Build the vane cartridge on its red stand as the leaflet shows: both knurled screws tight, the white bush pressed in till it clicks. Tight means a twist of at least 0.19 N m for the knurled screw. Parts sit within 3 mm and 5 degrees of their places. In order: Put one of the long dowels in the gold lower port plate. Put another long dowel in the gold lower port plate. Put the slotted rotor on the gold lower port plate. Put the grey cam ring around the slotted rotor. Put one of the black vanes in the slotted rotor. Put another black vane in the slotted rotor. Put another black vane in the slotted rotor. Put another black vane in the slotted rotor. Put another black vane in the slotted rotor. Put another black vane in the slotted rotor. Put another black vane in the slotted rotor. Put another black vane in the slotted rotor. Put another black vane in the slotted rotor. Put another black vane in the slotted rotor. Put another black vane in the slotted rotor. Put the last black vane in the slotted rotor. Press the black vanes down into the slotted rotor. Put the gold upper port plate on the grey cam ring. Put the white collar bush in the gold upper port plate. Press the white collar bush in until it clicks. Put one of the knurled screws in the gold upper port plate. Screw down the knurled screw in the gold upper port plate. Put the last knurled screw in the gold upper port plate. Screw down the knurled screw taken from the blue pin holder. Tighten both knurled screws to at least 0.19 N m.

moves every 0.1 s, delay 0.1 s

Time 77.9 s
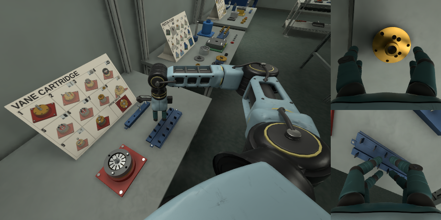C550 R494622344499600500502500600013t518485631i519515631m481514631r481486631e569562330 L352632204500600501518499598112t518566631i519434632m481434632r481566631e401555148

R540519549501534499500
R532523539501529500500e508499496
R521526526501521500500
R511524513501512500500
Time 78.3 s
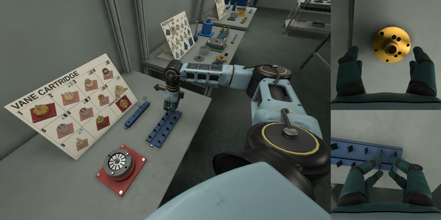C550 R508628361500600500542500591013t518485631i519515631m481514631r481486631e575562327 L352632204500600500518500598112t518566631i519434632m481434632r481566631e400555148

R504519505
hold
hold
hold
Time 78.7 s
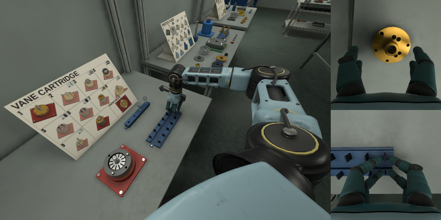C550 R511635365500600500551500586013t518485631i519515631m481514631r481486631e575563327 L352632204500600500518500598112t518566631i519434632m481434632r481566631e400555148

hold
R501500499
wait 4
R500499499
hold
hold
R500500499t500504500i500494500m500496500r500505500
hold
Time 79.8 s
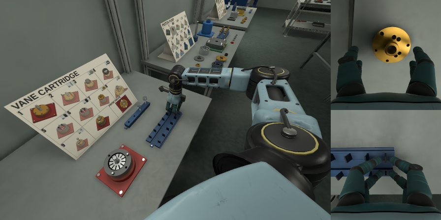C550 R510635364500600500551500586013t518485631i519515631m481514631r481486631e575563327 L352632204500600500518500598112t518566631i519434632m481434632r481566631e400555148

R500500499t500504500m500496500r500505500
Rt500504500i500494500m500496500r500505500
Rt500504500i500494500m500496500r500505500
Rt500504500m500496500r500505500
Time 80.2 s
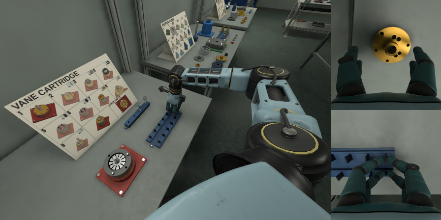C550 R510636364500600500551500586002t518490631i519509631m481510631r481491631e575563327 L352632204500600500518500598112t518566631i519434632m481434632r481566631e400555148

Rt500499500i500499499m500496500
R501500499t500503499i500494497m500497499r500504498
Rt500506497i500489494m500492496r500508495
Rt500510496i500485493m500488494r500513493
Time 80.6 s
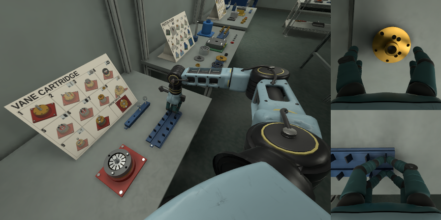C550 R510636364500600500551500586001t518490631i519507632m481508631r481494632e575563327 L352632204500600500518500598112t518566631i519434632m481434632r481566631e400555148

hold
hold
R501491499
R500482498
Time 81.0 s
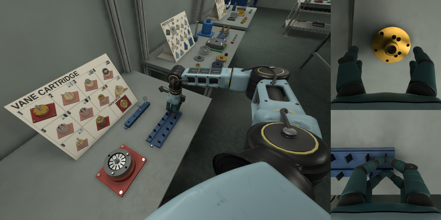C550 R510636364500600500551500586000t518492631i519506631m481507631r481495630e575563327 L352632203500600500518500598112t518566631i519434632m481434632r481566631e400555148

R496470493500502500500
R490465485500505500500
R478467471500508500500
R467474457500509500500
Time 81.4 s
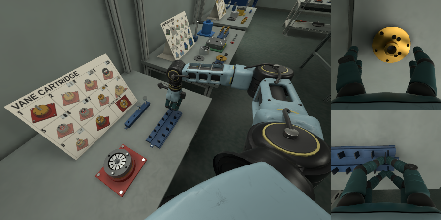C550 R509628362500600501553500585000t518492631i519506631m481507631r481495630e576561327 L352632203500600500518500598112t518566631i519434632m481434632r481566631e400555148

R459479447499510500500
R456481442499511500500
R456481441499512500500
R456481440499512500500
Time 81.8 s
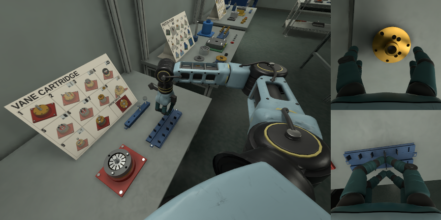C550 R496620347500600501562500578000t518492631i519506631m481507631r481495630e571561329 L352632204500600500518500598112t518566631i519434632m481434632r481566631e400555148

R456482440499511500500e455500513
R456482440500511500500
R456482441500511500500
R456482441500511501500
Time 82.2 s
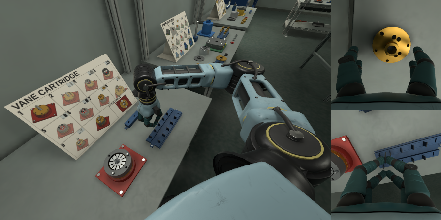C550 R481614327500600501572499569000t518492631i519506631m481507631r481495630e557562334 L352632204500600500518500598112t518566631i519434632m481434632r481566631e400555148

R456482441499511501500
R456483440499512501500
R457487441499512500500
R460494445499511501500
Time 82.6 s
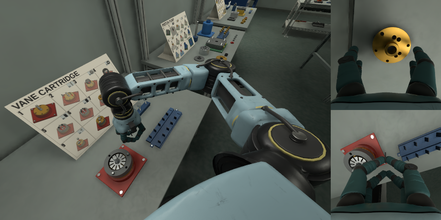C550 R465608307500600501581499559000t518492631i519506631m481507631r481495630e536562335 L352632204500600500518500598112t518566631i519434632m481434632r481566631e401555148

R470510458500508501500
R482524474500506501500
R493529488
R498525496
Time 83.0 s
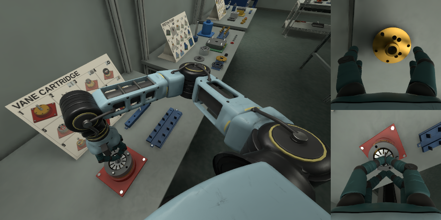C550 R454609292501600501587499550000t518492631i519506631m481507631r481495630e519563331 L352632204500600500518500598112t518566631i519434632m481434632r481566631e401555148

R501516499
hold
hold
hold
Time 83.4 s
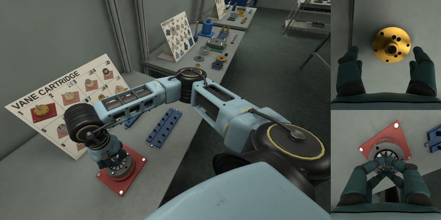C550 R453616290500600500587500549000t518492631i519506631m481507631r481495630e518566329 L352632204500600500518500598112t518566631i519434632m481434632r481566631e401555148

hold
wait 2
R502499501
hold
hold
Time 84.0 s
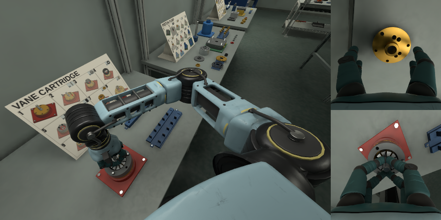C550 R453616291500600500587500549000t518492631i519506631m481507631r481495630e519566330 L352632204500600500518500598112t518566631i519434632m481434632r481566631e401555148

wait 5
R501500500
hold
R502502500
R502504500
R502505500
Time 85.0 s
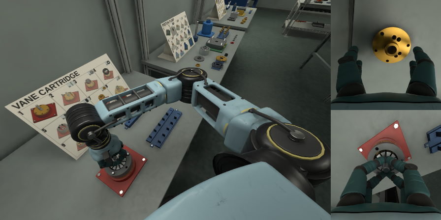C550 R453616291500600500587500549000t518492631i519506631m481507631r481495630e519566330 L352632204500600500518500598112t518566631i519434632m481434632r481566631e401555148

R501505500
R501505500
R501506500
R501506500
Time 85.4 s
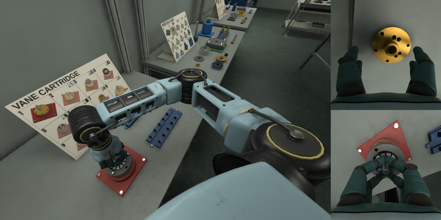C550 R453618291500600500587500549000t518492631i519506631m481507631r481495630e519567330 L352632204500600500518500598112t518566631i519434632m481434632r481566631e401555148

R502506500
R502505500
hold
hold
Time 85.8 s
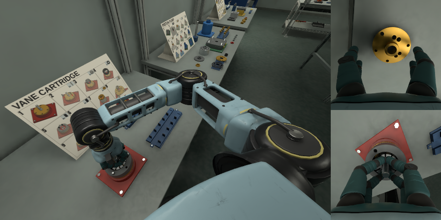C550 R453620291500600500587500549000t518492631i519506631m481507631r481495630e519568330 L352632204500600500518500598112t518566631i519434632m481434632r481566631e401555148

hold
Rt500504498i500493497m500494497r500506497
Rt500501500i500501500m500501500r500501500
Rt500498500i500502500m500502500r500498500
Rt500496500i500505500m500504500r500496500
Rt500493500i500509500m500505500r500492500
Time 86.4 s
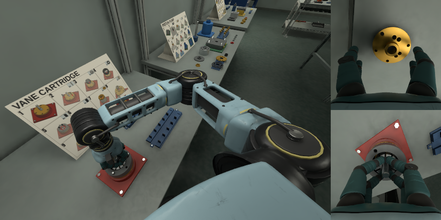C550 R453620291500600501587500549000t518491631i519507631m481508631r481494631e519568330 L352632204500600500518500598112t518566631i519434632m481434632r481566631e401555148

Rt500493500i500509500m500505500
Rt500494500i500509500m500505500r500494500
R501500499t500496500
R501495499i500504500m500502500
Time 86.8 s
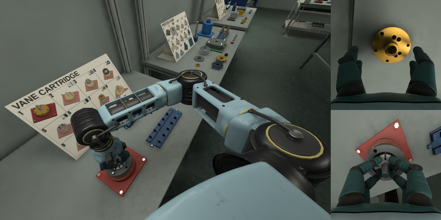C550 R453620291500600501587500549014t518484631i519515631m481513631r481487631e519568330 L352632204500600500518500598112t518566631i519434632m481434632r481566631e401555148

R501487499t500501500i500498500m500498500r500502500
R504476503t500505499i500491498m500492498r500507498
R509466507500497500500t500509497i500486495m500487495r500512495
R521469518500494500500t500501500i500499500m500499500r500501500
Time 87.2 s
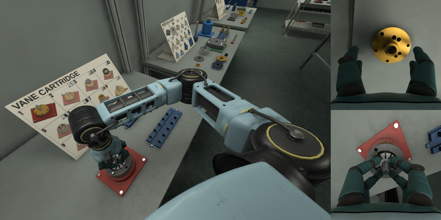C550 R453617291500600501587500549015t518484631i519515631m481512630r481488630e519566330 L352632204500600500518500598112t518566631i519434632m481434632r481566631e401555148

R536482533500491500500t500499501m500506502r500494502
R548498544500489500500t500497502i500506503
R555510551499488500500
R557516552500487499500
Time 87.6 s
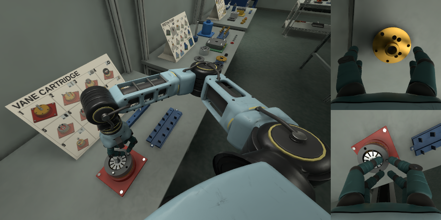C550 R463610300499600501583500556011t518486631i519513630m481512631r481488630e532563334 L352632204500600501518499598112t518566631i519434632m481434632r481566631e401555148

R558520552500487499500
R558520552500487499500
R557521552500487499500
R557520552500487500500
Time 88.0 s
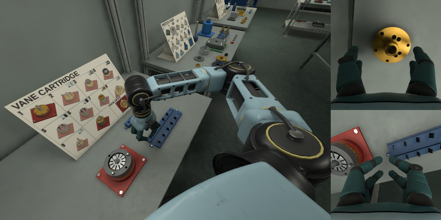C550 R479615315499600500575501567012t518486631i519514631m481514631r481486631e557563333 L352632204500600501518499598112t518566631i519434632m481434632r481566631e401555148

R557520552501487500500
R557519551501488500500
R555519550501488499500
R549521544501489499500
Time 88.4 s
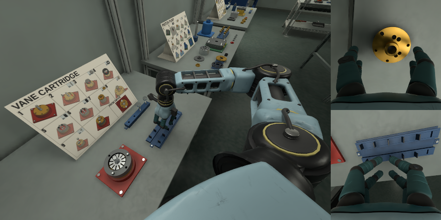C550 R500623335499600500562501578012t518486631i519514631m481514631r481486631e577561326 L352632204500600501518499598112t518566631i519434632m481434632r481566631e400555148

R540525536500490499500
R527527524500492500500
R515526513
R506519504501498500500
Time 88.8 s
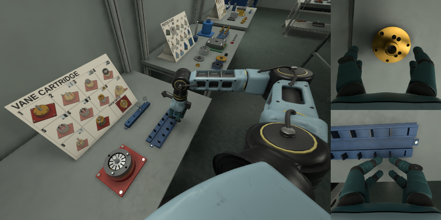C550 R513629347500600499553501585012t518486631i519514631m481514631r481486631e584560321 L352632204500600500518500598112t518566631i519434632m481434632r481566631e400555148

R502511500
hold
hold
hold
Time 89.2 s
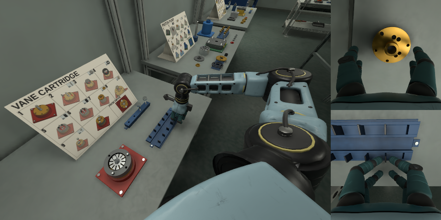C550 R516636349500600500551500586012t518486631i519514631m481514631r481486631e585561321 L352632204500600500518500598112t518566631i519434632m481434632r481566631e400555148

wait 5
R500499500
hold
hold
R500500499
hold
hold
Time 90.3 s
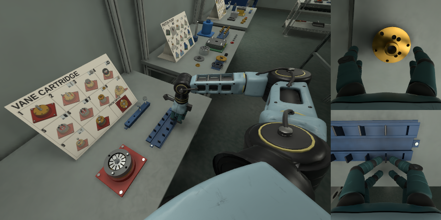C550 R516636349500600500551500586012t518486631i519514631m481514631r481486631e584561321 L352632204500600500518500598112t518566631i519434632m481434632r481566631e400555148

hold
Rt500505500i500495500m500495500r500505500
R502499499
Rt500505500i500495500m500495500r500505500
Rt500505500i500495500m500495500r500505500
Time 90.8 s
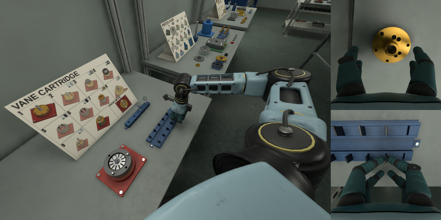C550 R516636349500600500551500586006t518489631i519512631m481511631r481488631e584561321 L352632204500600500518500598112t518566631i519434632m481434632r481566631e400555148

R501500500t500505500i500495500m500495500r500505500
Rt500505500i500495500m500495500r500505500
Rt500502498i500495497m500496498r500503498
Rt500505497i500490495m500492496r500508496
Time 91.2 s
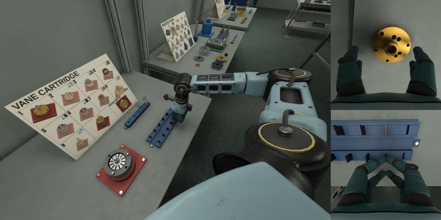C550 R516636349500600500551500586000t518493632i519509632m481507632r481493632e585561321 L352632204500600500518500598112t518566631i519434632m481434632r481566631e400555148

Rt500508495i500486492m500488493r500512493
Rt500508496r500511494
Rt500508496i500487494r500512494
hold
R501495499
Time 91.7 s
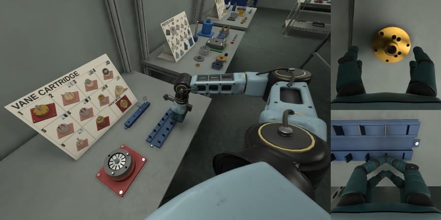C550 R516636349500600500551500586000t518493630i519507631m481505630r481494630e585561321 L352632204500600500518500598112t518566631i519434632m481434632r481566631e400555148

R501486499
R497475496500499500500
R491466490500496500500
R478465478500493500500e492494507
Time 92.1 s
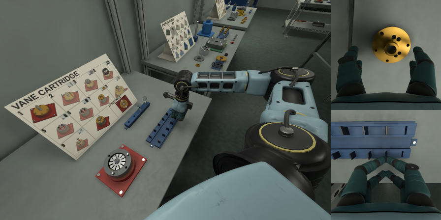C550 R515631349500600500550500586000t518493630i519507631m481505630r481494630e585560321 L352632204500600500518500598112t518566631i519434632m481434632r481566631e400555148

R464469465500490500500e480498514
R452475454500488500500e467501521
R447478449500487500500
R445479447500487500500
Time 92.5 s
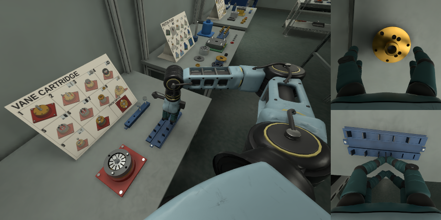C550 R503620337500600500540500592000t518493630i519507631m481505630r481494630e580559324 L352632204500600500518500598112t518566631i519434632m481434632r481566631e400555148

R445479447499487500500
R445479446499487500500
R445480446499487500500
R445479446500487501500
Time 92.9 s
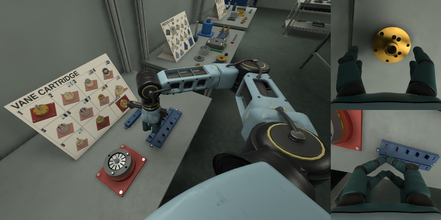C550 R486614322500600500528500596000t518493630i519507631m481505630r481494630e562561333 L352632204500600500518500598112t518566631i519434632m481434632r481566631e400555148

R445480446500488501500
R445481447500488501500
R445486447499488501500
R453498454499489501500
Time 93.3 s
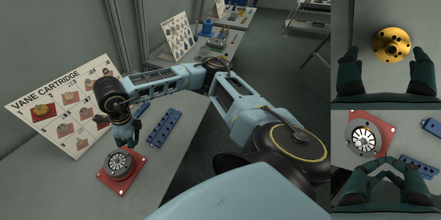C550 R465606302500600501512499599000t518493630i519507631m481505630r481494630e536560335 L352632204500600500518500598112t518566631i519434632m481434632r481566631e401555148

R467516466499491501500
R482527481
R493529492500497501500
R499522498
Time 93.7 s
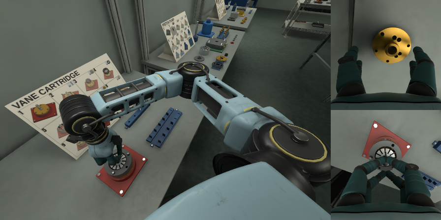C550 R453611291501600500502500600000t518493630i519507631m481505630r481494630e519562331 L353632204500600500518500598112t518566631i519434632m481434632r481566631e401555148

R501513500
hold
hold
hold
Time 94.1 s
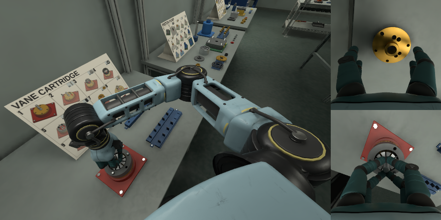C550 R453616291500600500501500600000t518493630i519507631m481505630r481494630e518564330 L352632204500600500518500598112t518566631i519434632m481434632r481566631e401555148

hold
hold
hold
hold
R502499500
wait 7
Rt500507497i500486493
hold
hold
hold
R502501500
R502502499
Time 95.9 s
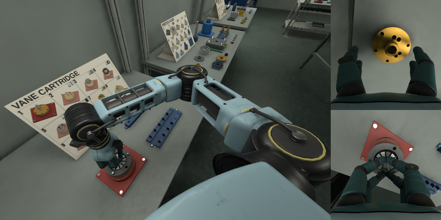C550 R453615291500600500501500600000t518493630i519507631m481505630r481494630e519564330 L352632204500600500518500598112t518566631i519434632m481434632r481566631e401555148

R502504499
R501505499
R501505500
R501505500
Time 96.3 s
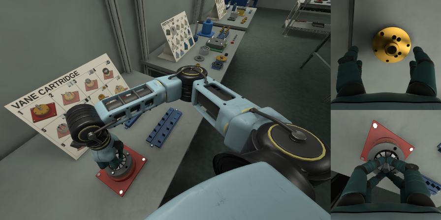C550 R453617290500600500501500600000t518493630i519507631m481505630r481494630e519565330 L352632204500600500518500598112t518566631i519434632m481434632r481566631e401555148

R502505500
R502506500
R502506500
R501505500
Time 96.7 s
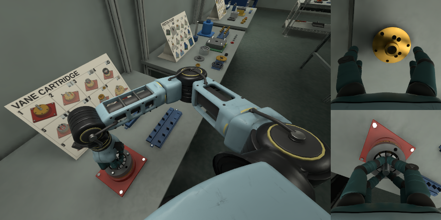C550 R453619291500600500501500600000t518493630i519507631m481505630r481494630e519566330 L352632204500600500518500598112t518566631i519434632m481434632r481566631e401555148

hold
hold
hold
Rt500506498i500489495m500491496r500508496
Rt500502500i500496499m500497499r500503499
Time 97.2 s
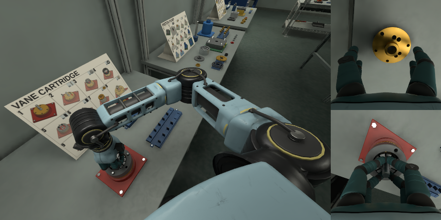C550 R453620291500600500501500600000t518493630i519507631m481505630r481494630e519566330 L352632204500600500518500598112t518566631i519434632m481434632r481566631e401555148

Rt500499500i500501500m500501500r500499500
Rt500497500i500503500m500503500r500497500
Rt500495500i500505500m500505500r500495500
Rt500494500i500506500m500506500r500494500
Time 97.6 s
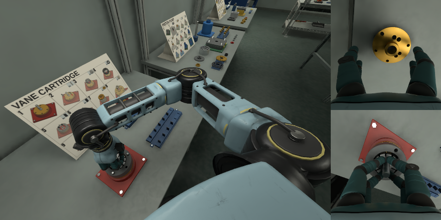C550 R453620291500600500501500600001t518491631i519509631m481507631r481492631e519566330 L352632204500600500518500598112t518566631i519434632m481434632r481566631e401555148

Rm500506500
Ri500504500
R501498500i500502500r500498500
R501491500
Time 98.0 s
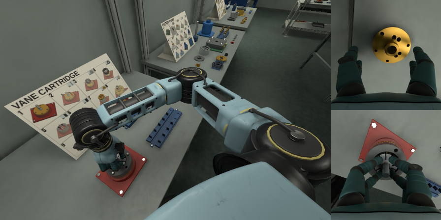C550 R453620291500600500501500600012t518486631i519514631m481513631r481487631e519566330 L352632204500600500518500598112t518566631i519434632m481434632r481566631e401555148

R502482500500501500500
R506471505500503500500
R512466512500505500500
R523475528500507500500
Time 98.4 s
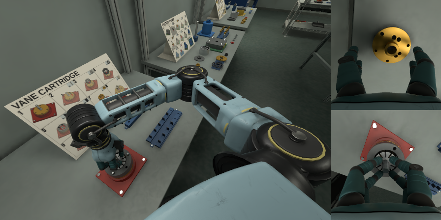C550 R453615291500600500502500600013t518485631i519515631m481514631r481486631e519564330 L352632204500600500518500598112t518566631i519434632m481434632r481566631e401555148

R535490543500510500500
R543505554499512500500
R547514558499512500500
R548518559500512500500
